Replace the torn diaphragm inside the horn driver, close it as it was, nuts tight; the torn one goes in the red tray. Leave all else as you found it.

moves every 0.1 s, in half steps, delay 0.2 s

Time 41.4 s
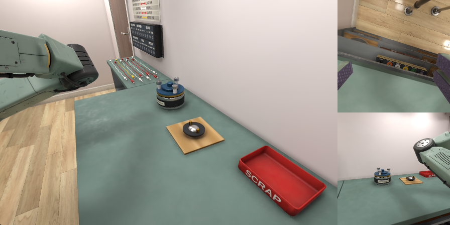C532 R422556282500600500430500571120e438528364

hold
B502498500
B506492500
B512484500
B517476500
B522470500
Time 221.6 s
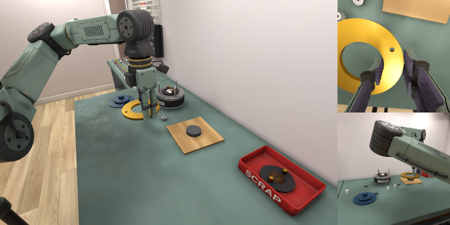C532 R483565369500600500557500418031e401517404

R540478596503442499500e516484494
R540490599503438499500e527512506
R542498600503434499500e533516508
R541504601502434501500e537506503
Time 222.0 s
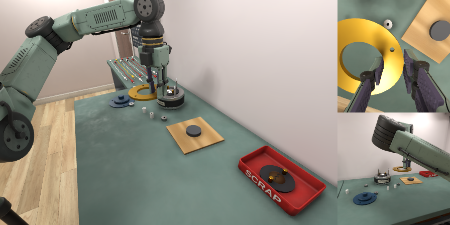C532 R491557388500600499585499448031e403513403

R541502601502434501500
R542500600503436499500
R541500601504438501500
R542502602504440501500
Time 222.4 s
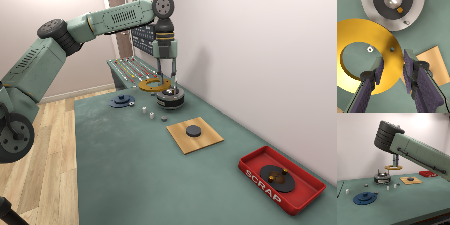C532 R499557407500600498599500488031e411515403

R542502600503446499500
R536504586503456499500
R527508568503468499500
R518520545503478499500
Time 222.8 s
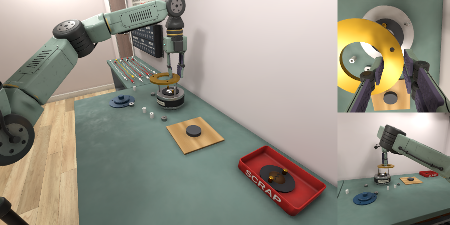C532 R508557430500600499594500535031e424516402

R511528524502488501500
R506522509
R503508502
hold
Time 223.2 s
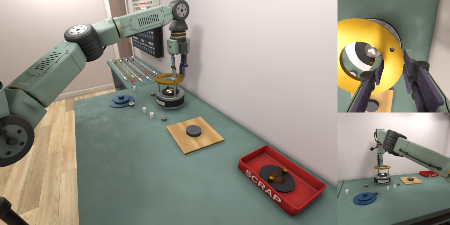C532 R512561439500600500588500548031e432519401

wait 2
R499500497500502500500
R499504497
R501508498
R501510498499502502500
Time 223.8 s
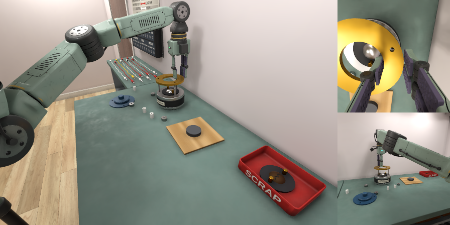C532 R512562438500600500588500547031e432520401

R500510500
R500508500
R500508500
R500510500
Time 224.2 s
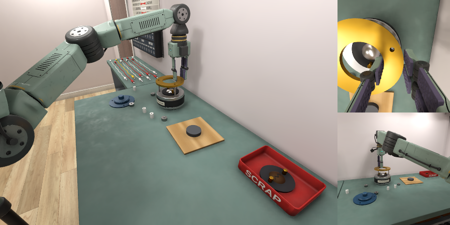C532 R512564438500600500589500546031e432520401

R498510499
R498510499
R500510500
R500510500
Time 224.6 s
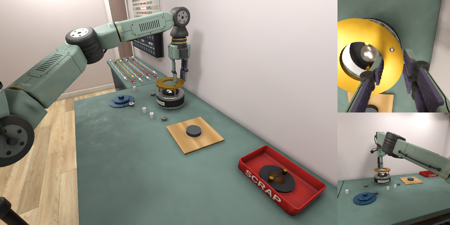C532 R512567438500600500589500546031e431521402

R500510500
R500510500
R500510500
R500510500
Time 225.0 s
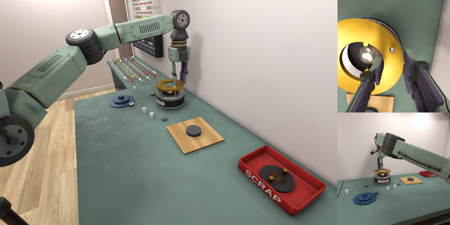C532 R512569438500600500589500546031e431522402

R498508499
R498508499
R500510500
R500510500
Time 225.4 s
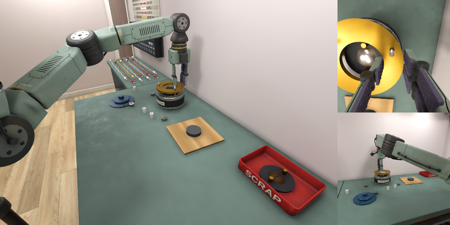C532 R512571438500600500589500546031e430523403

R500510500
R500508500
R500510500
R500510500
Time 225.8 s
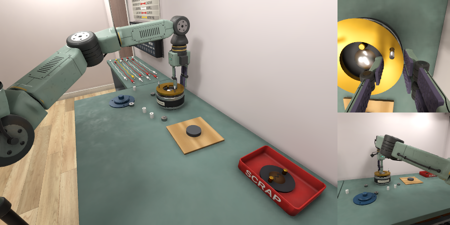C532 R512574438500600500589500546031e430524403

R498510499
R498508499
R500498500
hold
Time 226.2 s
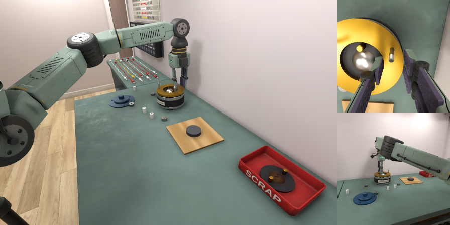C532 R512576438500600500589500546031e430525404

hold
hold
hold
hold
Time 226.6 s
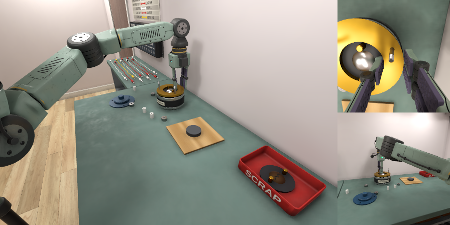C532 R512575438500600500589500546031e430525404

R498500499500500500510
R498500499500500500504
hold
R500484500
R500462500
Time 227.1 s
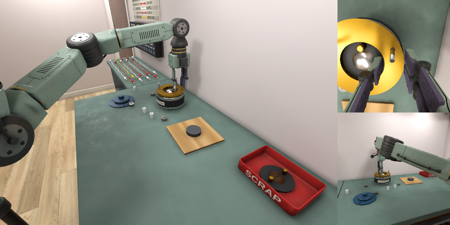C532 R512576438500600500589500546035e429525404

R501444498
R500436500500500500511
R490440501
R473450501
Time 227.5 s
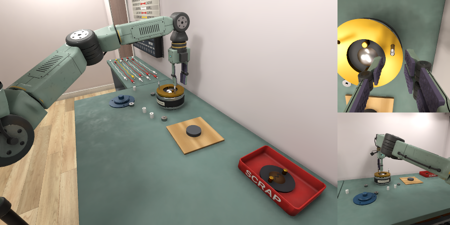C532 R512569438500600500589500546035e431522402

R447468503
R423486504500498500500
R405498506
R396500505
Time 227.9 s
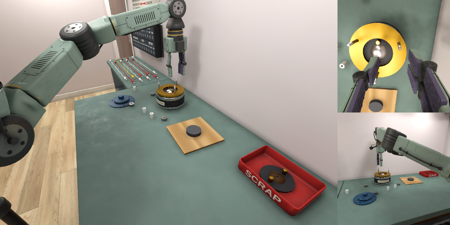C532 R507558439500600500589500546046e427517401

R393500506
R393500506
R390502506
R392500508499498502500
